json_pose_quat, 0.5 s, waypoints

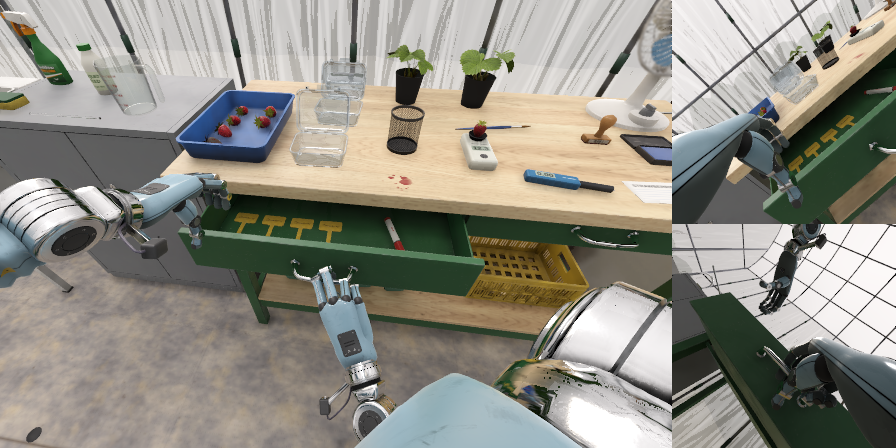R 389 -242 27, 69 -52 -51, 60 2 80, 30, tips 17 67 126, 26 114 127, 7 113 127, -9 63 72, -21 60 63. L 574 -88 177, 4 -8 -100, -63 77 -9, 80, tips 16 -41 127, 25 -137 127, 6 -137 127, -11 -138 122, -28 -141 106. Camera 124 -50 560, 56 -42 -72, -60 -80 0
{"right": {"position": [0.389, -0.242, 0.027], "rotation": [0.480, 0.689, 0.527, 0.130], "gripper": 0.030, "thumb": [0.017, 0.067, 0.126], "index": [0.026, 0.114, 0.127], "middle": [0.007, 0.113, 0.127], "ring": [-0.009, 0.063, 0.072], "little": [-0.021, 0.060, 0.063]}, "left": {"position": [0.574, -0.088, 0.177], "rotation": [0.005, -0.334, 0.942, -0.046], "gripper": 0.080, "thumb": [0.016, -0.041, 0.127], "index": [0.025, -0.137, 0.127], "middle": [0.006, -0.137, 0.127], "ring": [-0.011, -0.138, 0.122], "little": [-0.028, -0.141, 0.106]}}

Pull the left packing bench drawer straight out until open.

{"right": {"position": [0.385, -0.237, 0.024], "rotation": [0.482, 0.682, 0.534, 0.130], "gripper": 0.015, "thumb": [0.017, 0.065, 0.126], "index": [0.025, 0.102, 0.126], "middle": [0.007, 0.114, 0.128], "little": [-0.020, 0.061, 0.063]}, "left": {"position": [0.574, -0.089, 0.173], "rotation": [0.014, -0.325, 0.945, -0.042], "index": [0.025, -0.138, 0.127]}}
